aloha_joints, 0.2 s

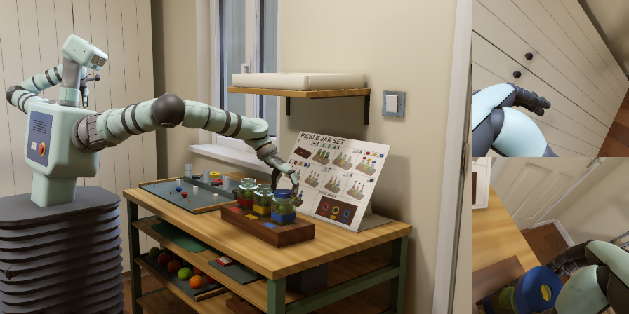R joints 95 104 -104 85 -132 77 -114, 454 -659 146, 0 1 -100, 22 -98 -1, 51, tips 12 8 105, 20 71 105, 5 71 105. L joints 125 126 -77 131 -160 154 -160, 305 467 346, 0 -1 -100, -41 -91 1, 81, tips 13 10 103, 18 -89 104, 3 -90 105. Torso joints 199. Base. Camera -529 -1642 525, 62 76 -19, 78 -63 -1
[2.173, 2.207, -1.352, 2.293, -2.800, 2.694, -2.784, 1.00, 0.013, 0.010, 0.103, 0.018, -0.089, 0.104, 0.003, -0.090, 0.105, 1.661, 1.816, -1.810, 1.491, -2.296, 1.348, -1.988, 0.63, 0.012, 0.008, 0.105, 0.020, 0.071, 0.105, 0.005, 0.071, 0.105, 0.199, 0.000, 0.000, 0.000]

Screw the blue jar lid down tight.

[2.174, 2.208, -1.351, 2.293, -2.800, 2.695, -2.785, 1.00, 0.013, 0.010, 0.103, 0.018, -0.089, 0.104, 0.003, -0.090, 0.105, 1.749, 1.656, -1.919, 1.315, -2.328, 1.677, -1.785, 0.45, 0.015, 0.035, 0.100, 0.019, 0.056, 0.104, 0.005, 0.057, 0.102, 0.199, 0.000, 0.000, 0.000]
